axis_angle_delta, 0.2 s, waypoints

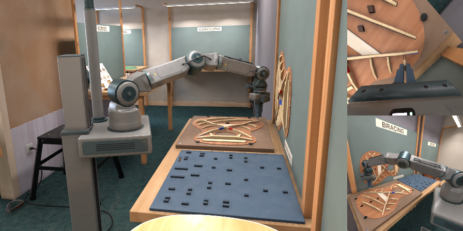R 744 169 71, -1 1 -100, 89 45 0, 6. Base. Camera 134 -1399 482, 10 97 -24, 99 -11 -3

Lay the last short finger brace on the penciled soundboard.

position: -0.2 0.2 -0.8; rotation: -0.91 -0.42 -0.01 0.4; gripper: 0.0
base: 0.0 0.0 0.0
